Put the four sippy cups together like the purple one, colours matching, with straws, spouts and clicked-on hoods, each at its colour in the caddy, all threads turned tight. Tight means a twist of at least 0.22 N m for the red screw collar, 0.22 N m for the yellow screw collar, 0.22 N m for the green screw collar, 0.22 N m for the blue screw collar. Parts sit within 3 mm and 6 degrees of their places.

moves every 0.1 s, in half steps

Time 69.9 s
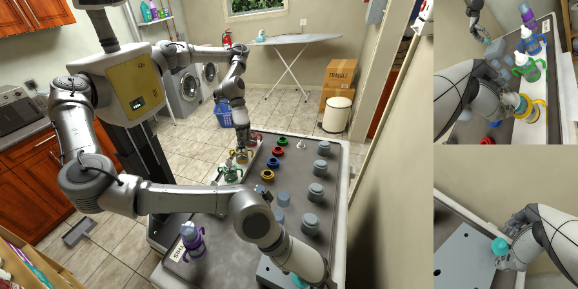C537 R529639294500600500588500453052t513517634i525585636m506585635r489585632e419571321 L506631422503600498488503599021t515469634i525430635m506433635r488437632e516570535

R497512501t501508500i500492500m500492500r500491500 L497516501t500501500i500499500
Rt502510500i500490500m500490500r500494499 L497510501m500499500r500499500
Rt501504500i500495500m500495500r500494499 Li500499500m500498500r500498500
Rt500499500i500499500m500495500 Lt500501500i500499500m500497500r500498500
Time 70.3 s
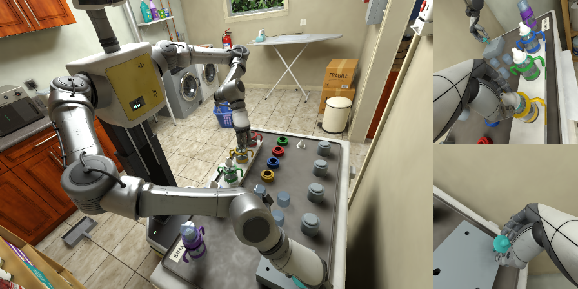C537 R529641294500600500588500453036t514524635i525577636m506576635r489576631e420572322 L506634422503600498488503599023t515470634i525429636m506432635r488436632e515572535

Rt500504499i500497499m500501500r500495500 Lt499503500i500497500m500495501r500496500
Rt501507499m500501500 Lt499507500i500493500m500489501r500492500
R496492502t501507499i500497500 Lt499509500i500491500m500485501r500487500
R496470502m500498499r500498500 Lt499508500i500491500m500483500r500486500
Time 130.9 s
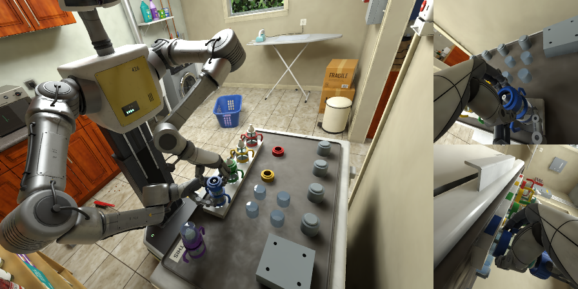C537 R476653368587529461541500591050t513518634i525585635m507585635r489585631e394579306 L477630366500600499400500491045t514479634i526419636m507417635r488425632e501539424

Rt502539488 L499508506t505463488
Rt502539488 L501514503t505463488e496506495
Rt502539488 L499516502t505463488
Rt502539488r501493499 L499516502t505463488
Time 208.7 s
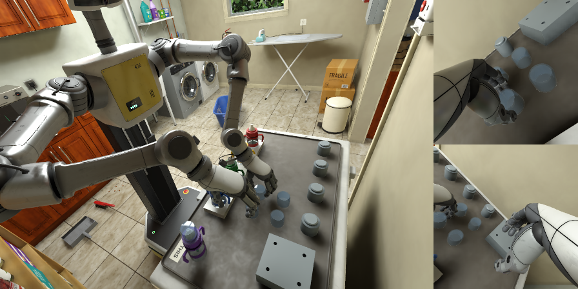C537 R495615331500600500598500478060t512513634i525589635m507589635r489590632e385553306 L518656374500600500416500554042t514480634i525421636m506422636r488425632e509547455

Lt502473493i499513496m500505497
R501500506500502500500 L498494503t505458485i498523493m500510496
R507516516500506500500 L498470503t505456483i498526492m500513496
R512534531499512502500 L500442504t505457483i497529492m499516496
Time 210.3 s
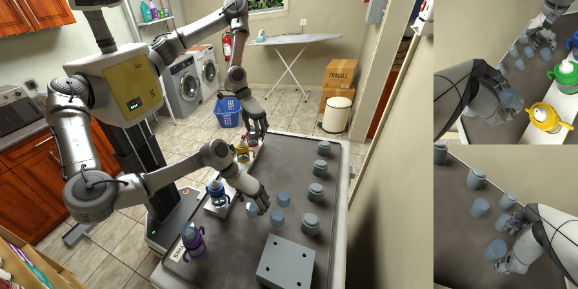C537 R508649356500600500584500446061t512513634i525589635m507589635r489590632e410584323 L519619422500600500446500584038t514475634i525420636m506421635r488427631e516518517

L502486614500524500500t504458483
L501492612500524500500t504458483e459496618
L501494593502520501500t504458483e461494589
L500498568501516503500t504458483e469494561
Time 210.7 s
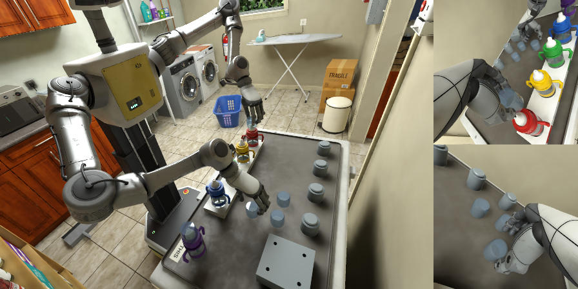C537 R508649356500600500584500446061t512513634i525589635m507589635r489590632e410584323 L520617442501600499459501591038t514475634i525420636m506421635r488427631e508518542

L498498537t504458483e484496530
Lt503461485i497527492m501515495e497498505
Lt502468490i498523494m501513496
Lt502470491i498522495m501512497
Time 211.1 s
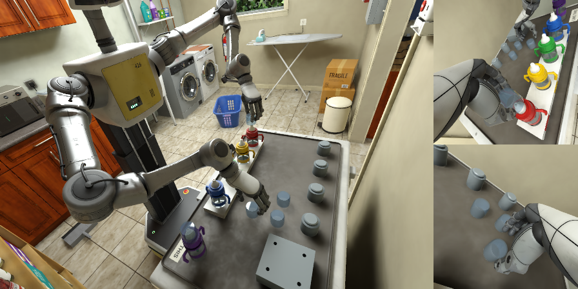C537 R508649356500600500584500446061t512513634i525589635m507589635r489590632e410584323 L520617449500600499464501593039t514476634i525420636m507421635r488427631e506518546

Lt502470491
Lt502469490i497521494
R497496498 L496498500t502469490i497521494
R495496497 L496498500t502467489i497522494m499512496
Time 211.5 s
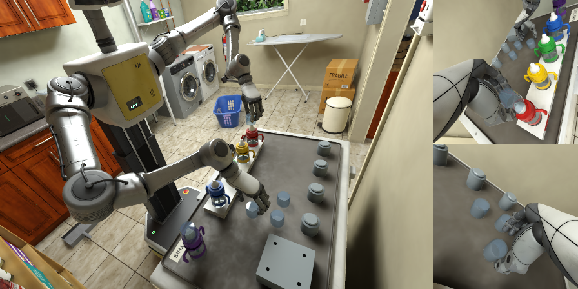C537 R508648356500600500584500446061t512513634i525589635m507589635r489590632e410584323 L520617449500600499464500593039t514476634i525421636m507421636r488427631e506517546

L496498500t502466489
Lt503466489i498523494
Lt503465488i498524493m500513496
Lt503464487
R497504501 L500510500501500498500t503464488
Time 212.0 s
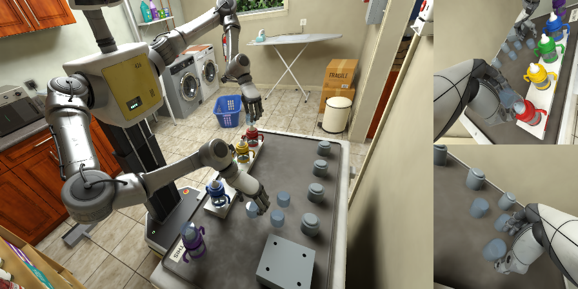C537 R507648355500600500584500446061t512513634i525589635m507589635r489590632e410584323 L520617449500600499464500593039t514476634i526421636m507421635r488427631e506518546

R496518500 L502536501t503464488
R496530500 L503552502t503464488
R498534499 L502548501t503464487
R497528501t501503500i500497500m500497500r500497500 L500532500500498500500t503464487
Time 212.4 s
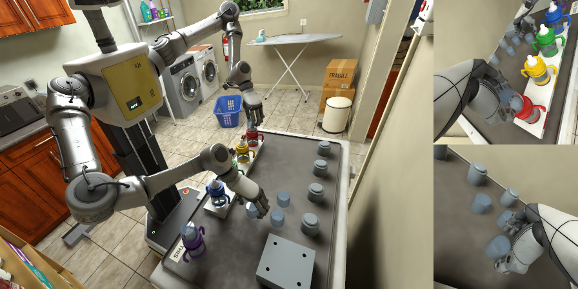C537 R507654355500600500584500446061t512513634i525589635m507589635r489590632e409587324 L521626449500600500464500593039t514476634i526421636m507421635r488427631e508525545

R497518501t501507500i500493500m500493500r500493500 L497520501t503464488
R496508500t502510500i500490500m500490500r500491500 L496520502t504460485i496527492m500515495
Rt502511500i500489500m500490500r500490500 L499522502t504457483i496528491
Rt502510500i500490500m500490500r500494500 L499526502t505456482i497527491m499515495
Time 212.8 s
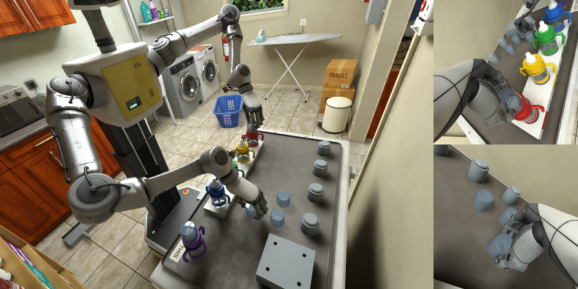C537 R507656355500600500584500446043t514521634i525580635m507580636r489580632e409589325 L521628449501600500463501593038t514476634i525421635m507422635r488427631e509528545

Rt500503500i500497500m500499500r500495500 L499528502t505456482
Rt502522495i499489497m500495498 L501530503502500501500t505456482m499514496
Rt504539487i498480494m500491496 Lt505456482i497526492
R500490500t505544482i497475492m500487495 L500520504t505455483
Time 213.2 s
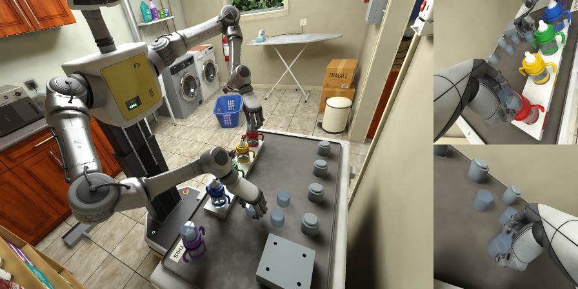C537 R507656355500600500584500446040t514522634i526579635m507579636r489575632e409589325 L521629449501600499464501593038t514477634i526423635m506423634r488427631e510529545

R502468501t505542483e504478490 L500506504t505455483
R502440501t505543483i497471491m499483495r500497500e508462484 L500494504500486500500t505456483
R500412504t505542483i497470491e507452481 L497482505498462499500t505455482
R489402517500498500500t505542483e506450483 L494478506497436498500t505456482e502516501
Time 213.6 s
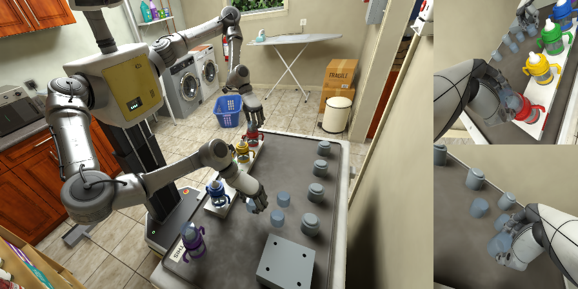C537 R507646355500600500584500446038t514525634i526580635m506578636r489573632e410582322 L521628449501600499453501588038t514476634i526422635m506422635r488427631e509530547

R479408541500494500500t505543483m500484495e509456489 L491482504497416498500t505456483e516522475
R470422559502488501500t505543483e513466494 L490492501498404499500t505457483i496527492e532528445
R470432571502482501500t505543483e515470498 L494496499501402498500t505457483e541528422
R470438575500478500500t505543483 L495498497503408499500t505457482m500515495
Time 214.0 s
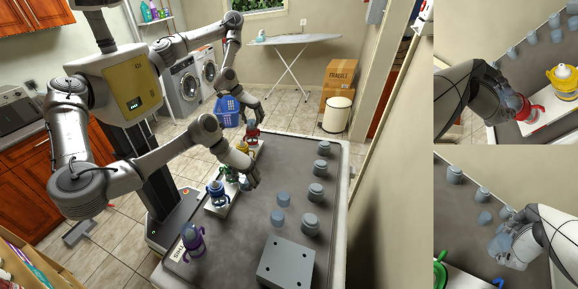C537 R503628366500600500588500453038t514524634i526579636m506578636r489572632e411574320 L521626450502600498409503541038t514476634i526421635m506422635r488427631e513535539

R467442580500476500500t505543483 L495498497503420499500t505457483e533518412
R463450586501476503500t505543483 L494500499501440498500t505457483
R460462591501478503500t505543483 L494502501502468497500t505457483i497528491
R462476587500480500500t504543483 L496504502t505457483
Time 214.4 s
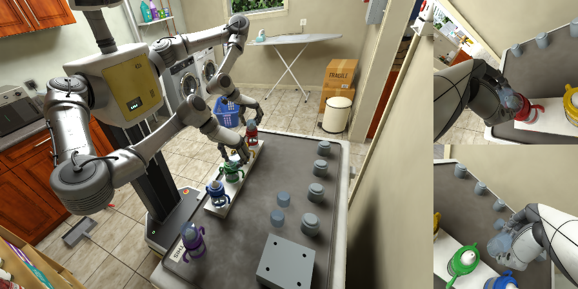C537 R496618384500600500595500468038t514524634i526579636m506578636r489572632e416571321 L520626450503600500400503499038t514476634i526421635m505422635r488427631e518539526

R470490571500482500500t504543483 Lt504459485i497526492
R480496547502486501500t504543483e515496509 Lt503467489i497522494m501512496
R490498520t504543483e508494505 Lt502470491i497520495m501511497
Rt504543483 Lt502469491
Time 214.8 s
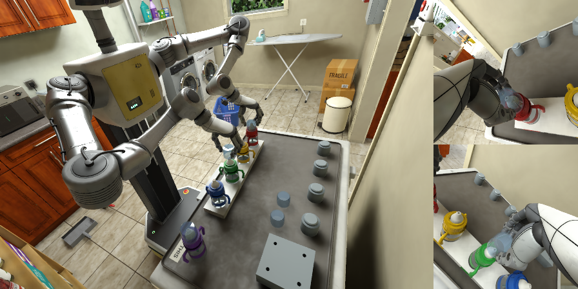C537 R492617394500600500597500477038t514524634i526579636m506578636r489572632e420571324 L520627450503600500400503499039t514477634i526422635m506422635r488427631e518539525

Rt504543483 Lt503469491
Rt504543483 Lt503469491
R497512501t504543483 Lt503468491
R496536500t504543483 Lt503468491
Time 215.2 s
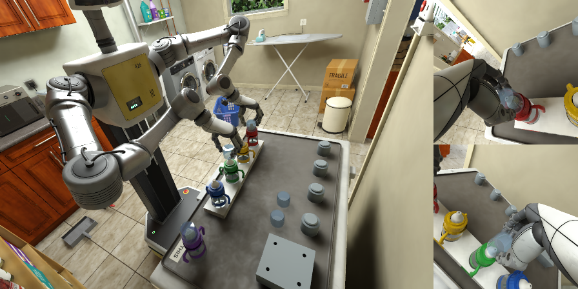C537 R492618394500600500597500477038t514524634i526579636m506578636r489572632e419572324 L520627450503600501400503499039t514477634i526422635m506422635r488427631e518539525

R495550497t504543483 Lt503468491
R495546497t504543483 Lt503468490
R497532498t504543483 Lt503468490
R496522500t504543483 Lt503469490
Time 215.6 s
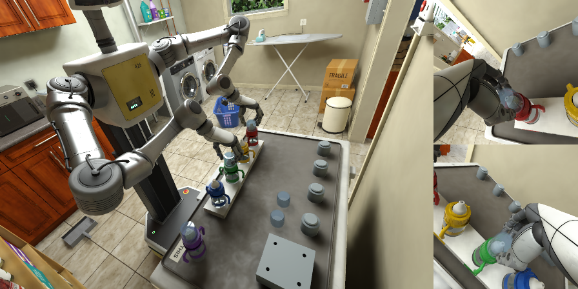C537 R491627394500600500597500477038t514524634i526579636m506578636r489572632e417578324 L520627450503600501400503499039t514477634i526422636m506422635r488427631e518539525

R496518500t504543483 Lt503469490
R497524498499500502500t504543483 Lt503469490
R498528499t505543482i497472491 Lt503469490
R498530499t505544482 Lt503469490
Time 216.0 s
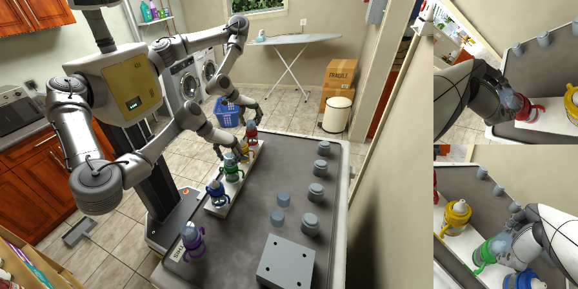C537 R491628394501600500597499477038t514524634i526579635m506578635r489572632e417579325 L520627450503600500400503499039t514477634i526422636m506421635r488427631e518539525

R497532498t505544482 Lt503469490
Rt505544482 Lt503469490
R496520500t505544482i496473492m500486496 Lt503469490
R496508500t505544482e503494499 Lt503469490
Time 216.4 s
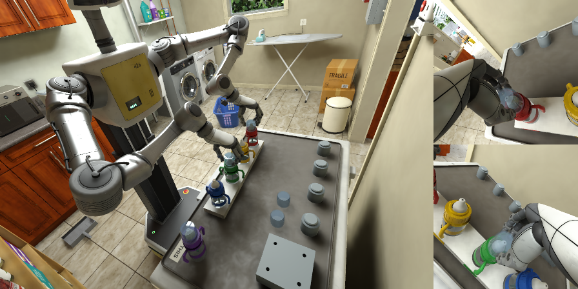C537 R492629394501600500597499478038t514524634i527578635m506577634r489572632e417580325 L520627450503600501400503499039t514477634i526422636m506421635r488427631e518539525

R496494500499486502500t505544482 Lt503469490
R496484500501454498500t505544482 Lt503469490
R494478501502424497500t505544482 Lt503469490
R494482499501400498500t505543482e465418457 Lt503469490
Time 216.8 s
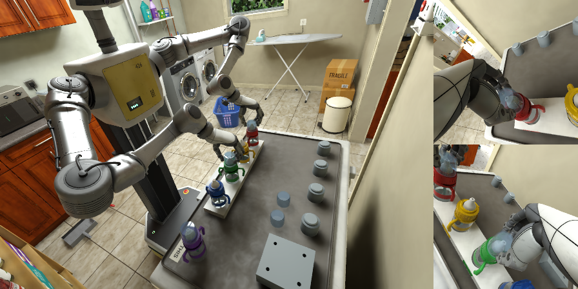C537 R492627394501600500600499507038t514524634i526579635m506578635r489572632e412573320 L520627450503600501400503499039t514477634i526422636m506421635r488427631e518539525

R496490500501394498500t505543482m500485495e483394466 Lt503469490
R499492497503402499500t505543482e507388485 Lt503469490
R501494498502410501500t505543482 Lt503469490
R504494498502418501500t505543482i496471491 Lt503469490m499512496
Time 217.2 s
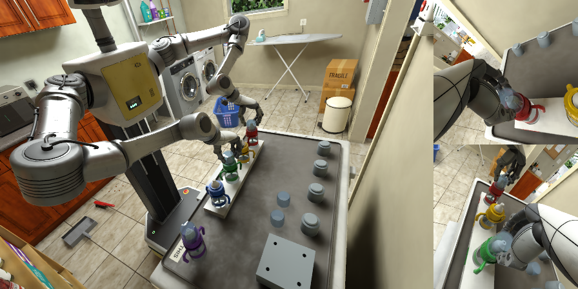C537 R491626394501600501570499572038t514524634i526579635m506578635r489572632e413551316 L520627450503600501400503499039t514477634i526422636m506421635r488427631e518538525

R504494498502426501500t505543482e547434527 Lt504469490e499502497
R500492500503444499500t505543482e525500516 Lt504469490m500512496
R495498504502468501500t505543482e514526508 Lt504469491
R494500501t505543482 Lt504469491
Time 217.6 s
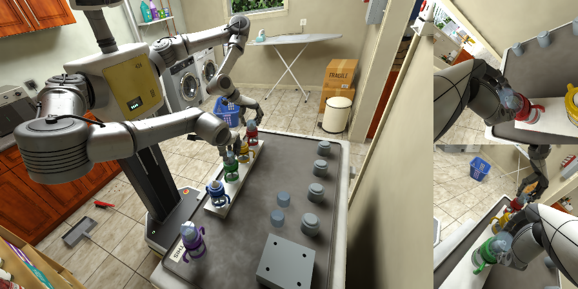C537 R492626394501600503536497593038t514524634i525579635m506578635r489572632e418545319 L520627450503600500400503499039t514477634i526422636m506422635r488427631e518538525

Rt505543482 Lt504469491
Rt505543482 Lt504469491
Rt504543482 Lt504469490
Rt504543482 Lt504469490
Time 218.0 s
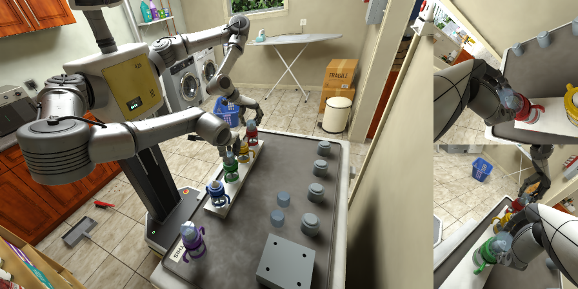C537 R492627394500600502536498593038t514524634i525579635m506578635r489572632e419545319 L520627450503600501400503499039t514477634i526422636m506422635r488427631e518538525

Rt504543482 Lt504469491
R497500501t504543482 L498498499500504500500t504469491
R497502501t504543482 L498500499500510500500t504469491
R496504502t504543482 L498502499500510500500t504469491
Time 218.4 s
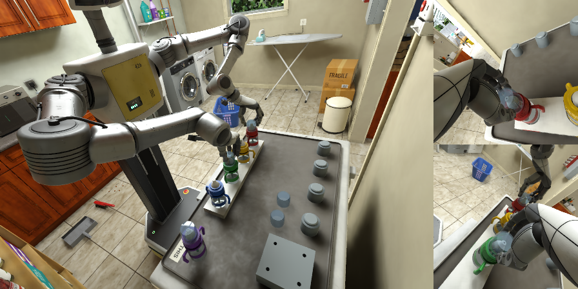C537 R492627394500600502536498593038t514524634i525579635m506578635r489572632e419546319 L520627449503600501400503502039t514477634i526422636m506422635r488427631e518538526

Rt504543482 L497502501t504469491
R497502501t501523494i499485497m500492498 L497502501t502484497i499510498m500506499
R498504499t500500501i500499500m500499500 L497502501t500499500i500500501m500501500
R497504501t500499500i500501500m500501500r500501500 L497502498t500501500i500499500m500499500r500499500
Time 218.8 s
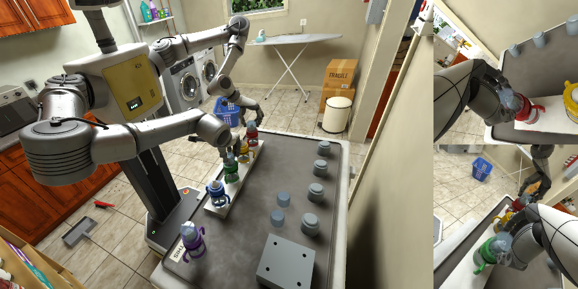C537 R492628394500600502536498593040t514523634i526580636m505578635r489572632e419546319 L520628450503600501400503504041t514478634i526421636m506421635r488427631e518539526

hold
Rt500501499i499501500m500501500r500502500 L497500501i500499500m500499500r500498500
Ri499501500m500501500r500502500 Lt500500499i500499500m500499500r500498500
Rt500497500i500505500m500505500r500505500 Lt499504500i500495500m500495500r500495500
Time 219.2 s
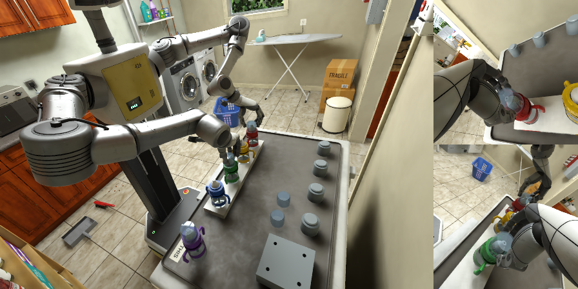C537 R492628394500600502536498593043t514521634i525581636m505579635r489574632e419547320 L520628449503600500400503504043t514479634i527419636m506420635r488426632e518539526

Rt499492500i500509500m501510500r500511500 Lt499509500i499492500m500491500r500489500
Rt498489500i500510500m501511500r500515500 Lt498510500i499491500m500490500r500485500
Ri500508500m501508500r500513500 Lm500493500r500488500
R497484501i500503500m500503500 L497484501t500503500i499497499
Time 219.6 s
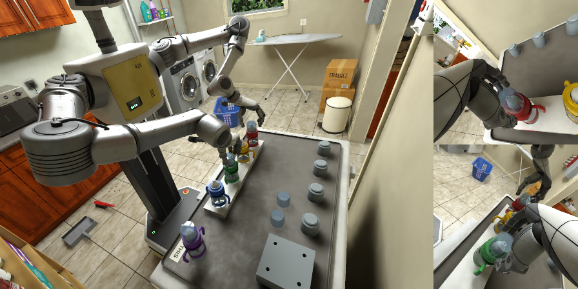C537 R492628394500600502536498593065t512511634i525592636m506591635r489589632e419547320 L520628449503600500400503504063t512489634i526410636m506409635r488411632e518539526

R498460499t500499500i500500499 L497460501m501500500
R502442482500510500500i500498500 L500444481500504500500
R507440450500526500500e469458481 L507444450500510500500e503462469
R516452421500542500500e455458477 L514460421500516500500e509470444
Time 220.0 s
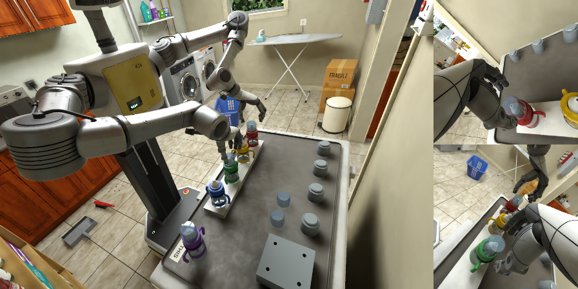C537 R493618390501600502544498590066t512510634i525592636m506592635r489592632e415540317 L521619445503600500400503507065t512490634i525409635m507409635r488409632e518533525

R520476399500558500500e451470477 L516486402500522500500e512490427
R523494394500566500500t500501500r500498500e451486477 L519508394500524500500t500498500i500502500r500502500e514508421
R523498394500570500500t501511500i499495500m500497500e456500480 L520520395500526500500t501490499i500506500m499503499e512518420
R523498394500570500500t500502500i500499500m500499500r500499500e458512481 L517530400499526502500t500499500i500502500m499501500r500501500e508528423
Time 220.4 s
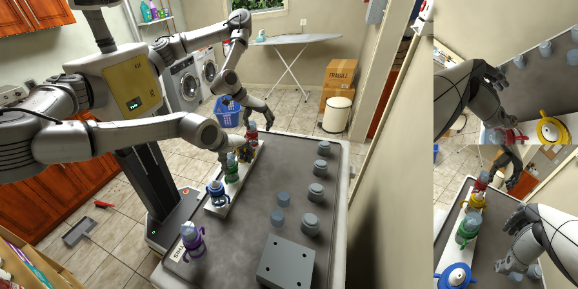C537 R498615368500600502579498562062t512513634i525590636m506591635r489590632e405536312 L525619424502600501403502524060t512487634i525411635m507410635r488410632e520533509

R523498394500570500500t500506500i500497500m500497500r500499500 L517538405499526502500t500501500m500501500e507534429
R523498394498570499500t499496500i500501500m500499500 L518544407498526499500e504540429
R525498395497570501500 L518546407498526499500e499542426
R525498395497570501500i500501500 L519548406498524499500e496544427
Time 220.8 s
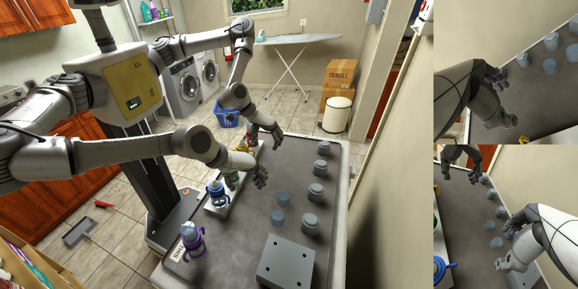C537 R503615346500600502599499516059t513514634i525589636m506589635r489590632e398540310 L529628403501600501409501542060t512487634i525411635m507410635r488410632e521539494

R526498394497570501500t500499500 L519546406497524501500e492546426
R524496404497564501500 L518544407497526501500e489544427
R518498426497552501500 L516548409497526501500e484550427
R511498455496536500500 L519548408497526501500e479550421
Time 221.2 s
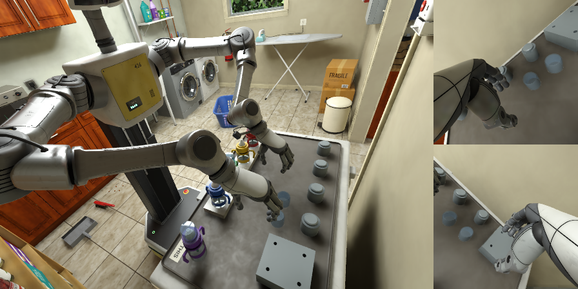C537 R508615325500600501596500471061t512513634i525589636m506589635r489590632e398543310 L533638383500600501418499557060t512488634i525411635m507411635r488410632e518547478

R504500482 L519548408497526501500e472550419
R501496498498504499500 L517540419497522498500
L510534438497518498500
L507520462498512499500
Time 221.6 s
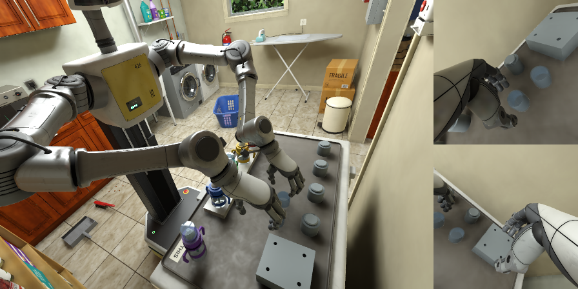C537 R509615323500600501593500464061t512513634i525589636m506589635r489590632e399544310 L536646367499600501428499569060t512488634i525411635m507411635r488410632e512555463

L504508486498506499500
hold
hold
hold
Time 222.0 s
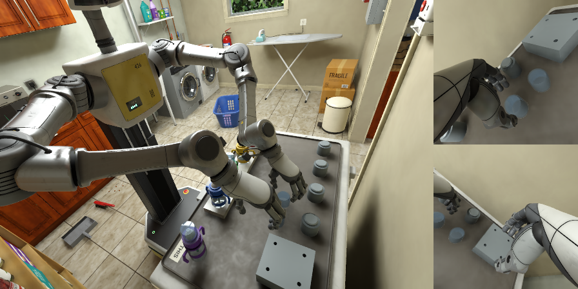C537 R509615323500600500593500464061t512513634i525589636m506589635r489590632e399544310 L537648363500600500431500572060t512488634i525411635m507411635r488410632e511557462

hold
hold
L500500504
R500498504
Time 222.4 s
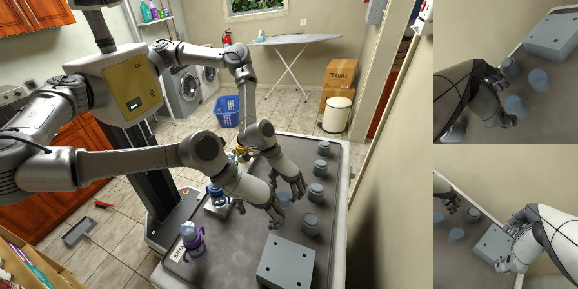C537 R509615323500600500593500464061t512513634i525589636m506589635r489590632e399544310 L537648363500600500431500572060t512488634i525411635m507411635r488410632e511557462

hold
hold
hold
Re504520500
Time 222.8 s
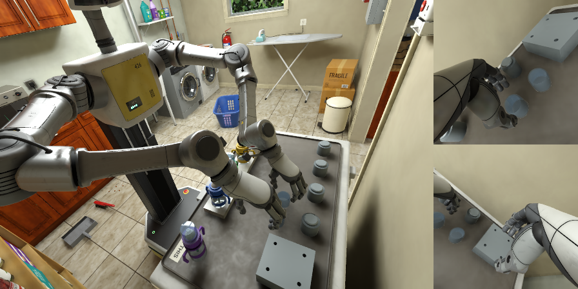C537 R509615323500600500593500464061t512513634i525589636m506589635r489590632e399544310 L537649363500600500431500572060t512488634i525411635m507411635r488410632e511557462

R500498504e502546501
Re499568502
Re498570503
Re500576507 L499500506
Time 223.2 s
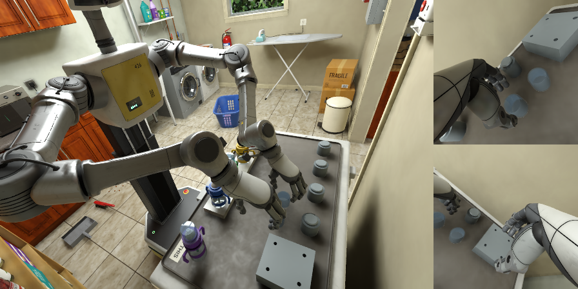C537 R509615323500600501593500464061t512513634i525589636m506589635r489590632e398555310 L537649363500600500431500572060t512488634i525411635m507411635r488410632e511557462

Re504576512 L500496504
Re507576516
Re509574520
hold
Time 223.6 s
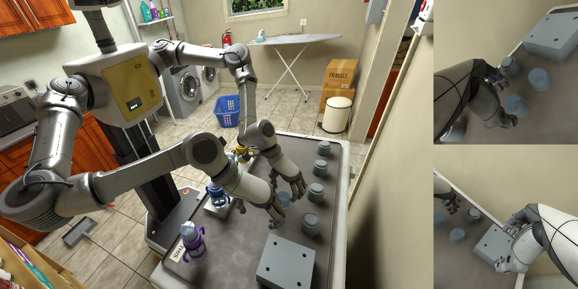C537 R509615323500600501593500464061t512513634i525589636m506589635r489590632e397570312 L537649363500600500431500572060t512488634i525411635m507411635r488410632e512557462

hold
Re508508505
hold
hold
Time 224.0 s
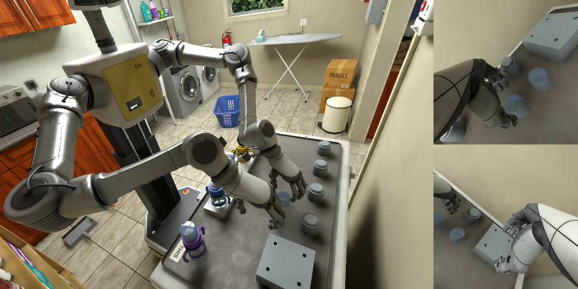C537 R509615323500600501593500464061t512513634i525589636m506589635r489590632e397573313 L537649363500600500431500572060t512488634i525411635m507411635r488410632e511557462

L498512503
L500526504
L500532504
L500528504t500498500i500502500m500502500r500502500
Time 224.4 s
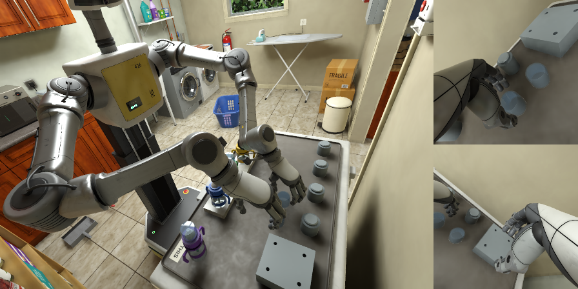C537 R509615323500600501593500464061t512513634i525589636m506589635r489590632e397573313 L537654363500600500431500572060t512488634i525411635m507411635r488410632e511561461

L498520503t501495500i500506500m500505500r500505500
L498510503t501492500i500509500m500508500r500508500
L499502502t502490500i500510500m500510500r500510500
Lt502490500i500510500m500511500r500511500
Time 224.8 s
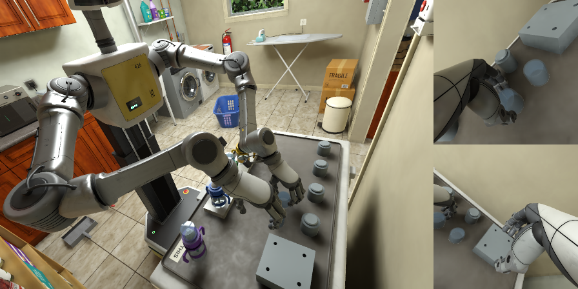C537 R509615323500600500593500464061t512513634i525589636m506589635r489590632e397573313 L537656363500600500431500572043t514480634i525421635m507420635r488420632e510564461

L498498503t500502500i500499500m500505500r500506500
Lt500493499i499503499m500501499r500503500
Lt502474494i499513497m500505498
R501500506 L498494503t505458486i498522494m499510496
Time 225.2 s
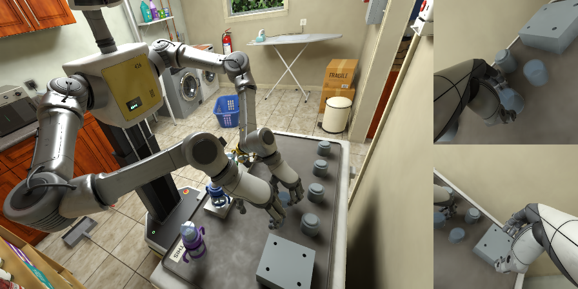C537 R509615323500600501593500464061t512513634i525589636m506589635r489590632e397573313 L537656363500600500431500572040t514477634i525421635m507421635r488425632e510564461

R509514515 L498470503t505456484i498525493m499513496e502476497
R520534529 L499442506t505457483i497528491m500516495r500501500e510456504
R532554543 L493418519500504500500t504458483i497529491m500516495r500503500e519436523
R542568554497500501500 L481410538500510500500t504458483e525424544
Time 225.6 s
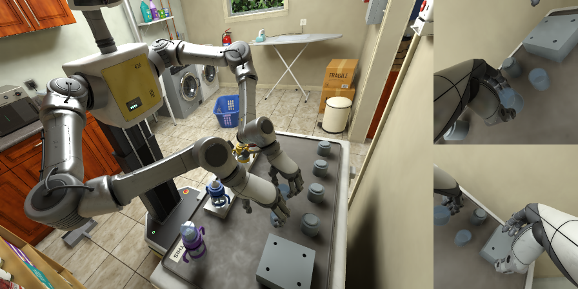C537 R513622328500600501593500464061t512513634i525589636m506589635r489590632e402577316 L537646365500600500431500573038t514476634i525421635m506421635r488426632e513555464

R546572559 L467422564500516500500t504458483e529430567
R546574559 L454442585499518502500t504458483e528442583
R544572558 L451452594501518503500t504458483
R542572554 L450454596502520501500t504458483
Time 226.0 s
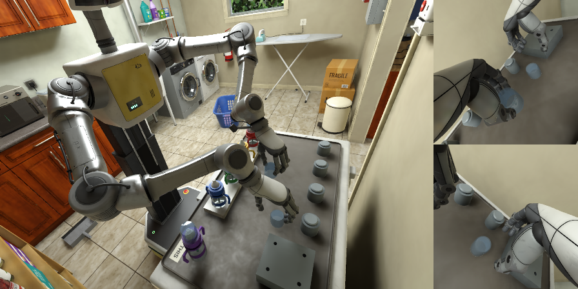C537 R524640341499600500593500464061t512513634i525589636m506589635r489590632e412587325 L528631382501600499442501581038t514476634i525421635m506421635r488428632e519542481

R530562540 L449454593502520501500t504458483
R514550523498498499500 L446456594501520503500t504458483
R504528509 L446454594502520504500t504458483e498450586
L446456594503522502500t504458483e493448583
